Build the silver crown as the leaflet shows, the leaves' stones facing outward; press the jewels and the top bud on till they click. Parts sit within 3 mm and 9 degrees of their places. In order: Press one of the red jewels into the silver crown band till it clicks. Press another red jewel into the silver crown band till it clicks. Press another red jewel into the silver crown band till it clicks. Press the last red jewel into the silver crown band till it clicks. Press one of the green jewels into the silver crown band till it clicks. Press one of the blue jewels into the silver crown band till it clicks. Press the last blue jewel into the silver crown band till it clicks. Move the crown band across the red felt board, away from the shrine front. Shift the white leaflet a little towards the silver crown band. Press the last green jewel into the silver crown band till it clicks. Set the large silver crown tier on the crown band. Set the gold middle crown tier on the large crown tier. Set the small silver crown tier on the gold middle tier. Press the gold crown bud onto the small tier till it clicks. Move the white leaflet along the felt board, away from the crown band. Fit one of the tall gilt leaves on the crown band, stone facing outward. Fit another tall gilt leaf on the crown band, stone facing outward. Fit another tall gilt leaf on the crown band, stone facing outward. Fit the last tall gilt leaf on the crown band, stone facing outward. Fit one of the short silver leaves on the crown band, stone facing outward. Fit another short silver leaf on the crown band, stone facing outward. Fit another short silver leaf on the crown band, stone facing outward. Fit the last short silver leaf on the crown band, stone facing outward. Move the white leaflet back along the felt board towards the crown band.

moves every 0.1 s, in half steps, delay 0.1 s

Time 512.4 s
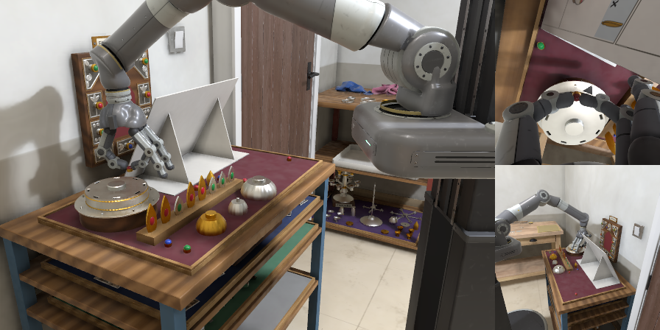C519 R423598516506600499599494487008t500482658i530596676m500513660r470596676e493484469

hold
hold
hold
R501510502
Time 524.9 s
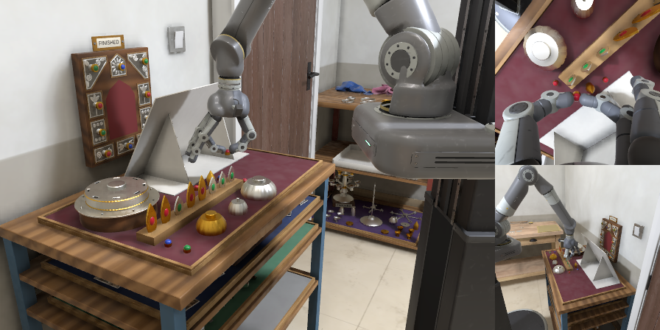C519 R483592534495600498404495474008t500482658i530599675m500513660r470599675e542445510

R424488410498484501500
R425488412499482503500
R425488412501482502500
R422488411501482502500
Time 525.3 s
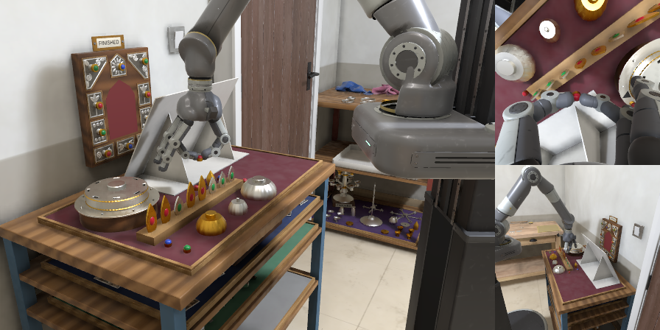C519 R465589514495600498408494461008t500482658i530599675m500513660r470599675e533446502

R421490409498484501500
R422490411498484501500
R425492412500482500500
R425498412501482502500
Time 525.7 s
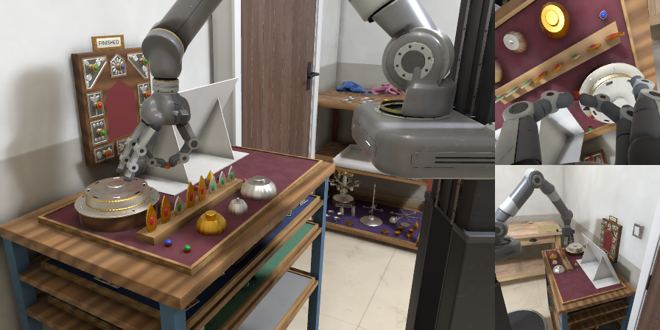C519 R448587493495600497414494449008t500482658i530599675m500513660r470599675e523450495

R436522426499486503500
R455550448498490501500
R474560473
R491552491501498502500
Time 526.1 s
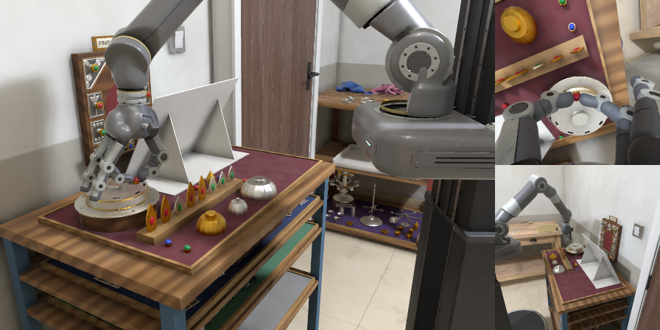C519 R435590478496600497420494441008t500482658i530599675m500513660r470599675e512459489

R500532500
hold
hold
hold
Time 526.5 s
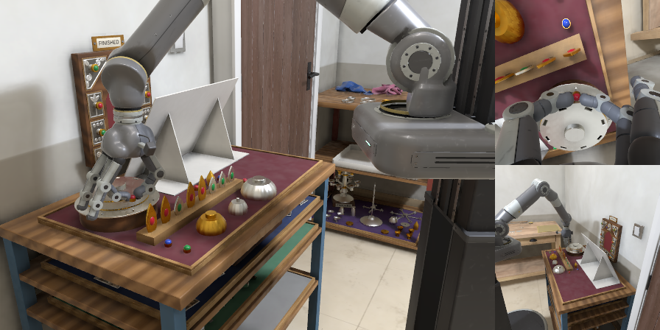C519 R433600476495600497421494439008t500482658i530599675m500513660r470599675e508463488

R502512499
R500522500
R500524500
R500518500
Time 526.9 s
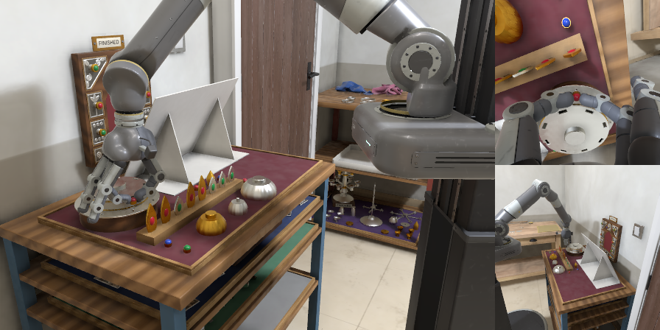C519 R433601476495600497421494439008t500482658i530599675m500513660r470599675e507465488

R500512500
R500510500
R500508500
R500506500
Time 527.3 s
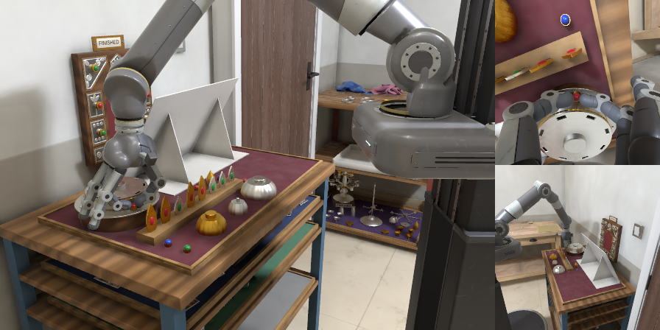C519 R433605476495600497421494439008t500482658i530599675m500513660r470599675e505466488

hold
hold
hold
R500508500
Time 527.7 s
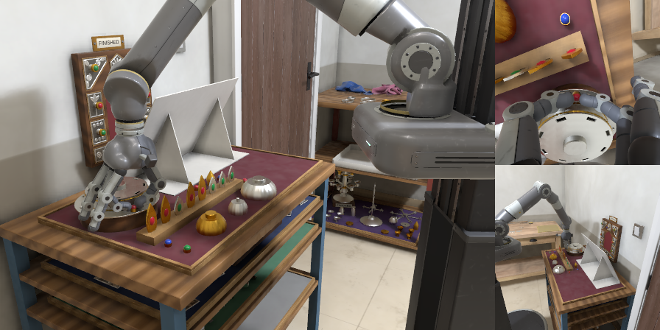C519 R433606476495600497421494439008t500482658i530599675m500513660r470599675e505467488

R500514500
R502518499e494512512
R502522499e493514512
R502522499e493512503
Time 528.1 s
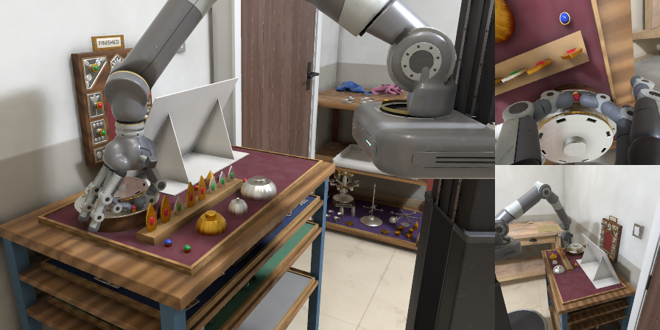C519 R433607476495600497421494439008t500482658i530599675m500514660r470599675e505468489

R502518499e496510500
R502506499499500498500e500502500
R502494499
R502494499
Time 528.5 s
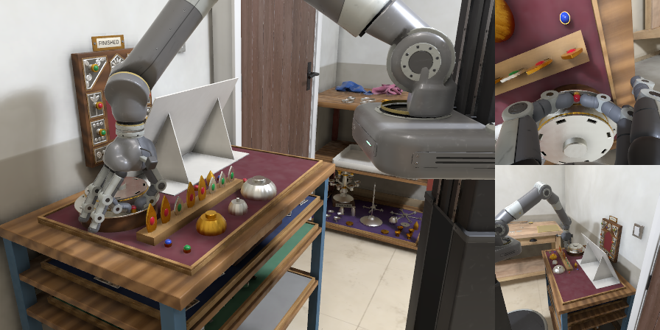C519 R433607476495600497421494439009t500482657i530599675m500514659r470599675e505468490

hold
hold
R500496500t500503498m500494497
Rt500500499m500499500
Rt500498500m500502500
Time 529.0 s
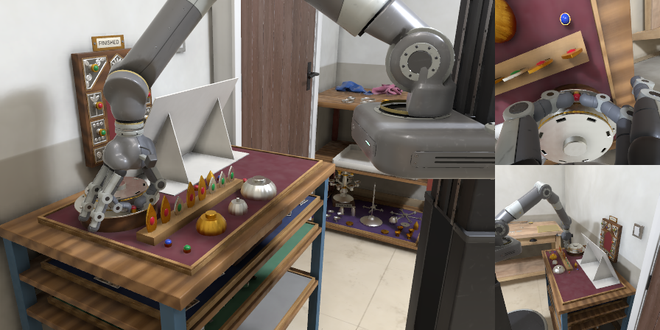C519 R433606476495600497421494439008t500482658i530599675m500513660r470599675e505467490

Rt500497500m500503500
Rt500496500m500505500
Rt500492500i500507496m500509500r500507496
Rt500494500i500515491r500515491
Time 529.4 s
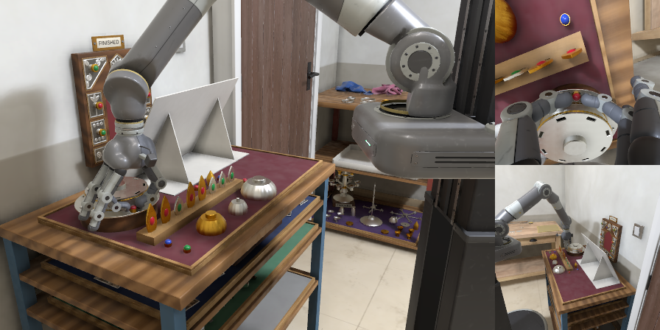C519 R433606476495600497421494439015t500479658i530600675m500517660r470600675e505467490

Rt500496500i500515490r500515490
R500492500t500499500i500512491r500512491
R500468500i500509492r500509492
R508444503500502500500i500510492r500510492
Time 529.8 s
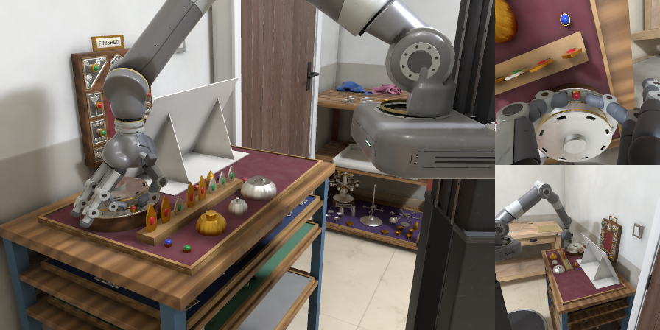C519 R433605476495600497421494439026t500474658i530614665m500523661r470614665e505467490

R526426512498508501500
R549428523497514499500
R576456539496522500500i500501499r500501499
R596486547496528500500
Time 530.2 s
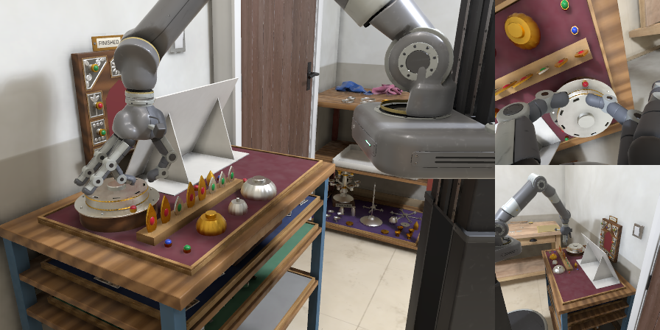C519 R440590480494600496416493446026t500474658i530624657m500524661r470624657e515456490

R603502553496530500500
R605506552495530498500
R603508553495530498500
R600508556496532500500
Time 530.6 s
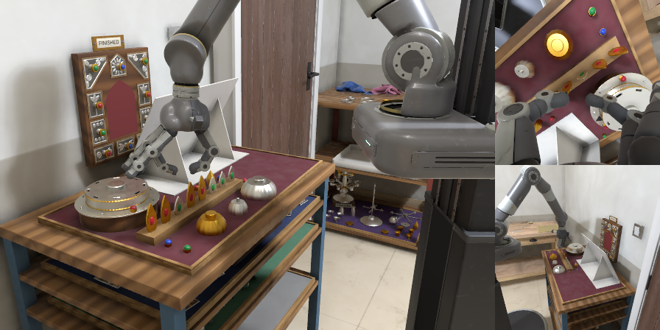C519 R463590491492600494406491467026t500474658i530624657m500524661r470624657e529445494

R592508567496534502500
R582508578495534503500
R565508591494534501500
R551508602496536500500
